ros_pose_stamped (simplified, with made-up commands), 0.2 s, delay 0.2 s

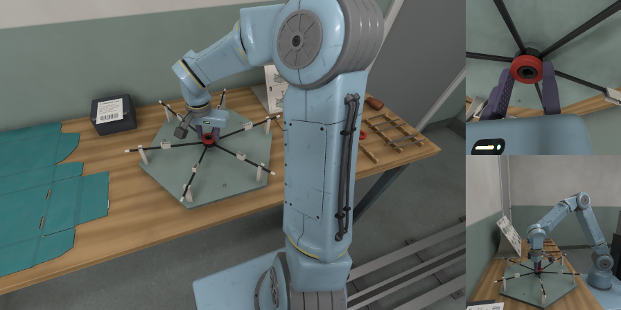R 501 87 810, 0 0 -100, 50 87 0, 39. Base. Camera 14 159 1268, 63 -22 -75, -33 -95 0
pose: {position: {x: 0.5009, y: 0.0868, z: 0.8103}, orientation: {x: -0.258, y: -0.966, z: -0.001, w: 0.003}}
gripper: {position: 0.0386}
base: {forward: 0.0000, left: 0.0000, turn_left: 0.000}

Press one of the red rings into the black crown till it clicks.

pose: {position: {x: 0.5011, y: 0.0866, z: 0.8030}, orientation: {x: -0.254, y: -0.967, z: -0.006, w: -0.008}}
gripper: {position: 0.0000}
base: {forward: 0.0000, left: -0.0002, turn_left: 0.000}
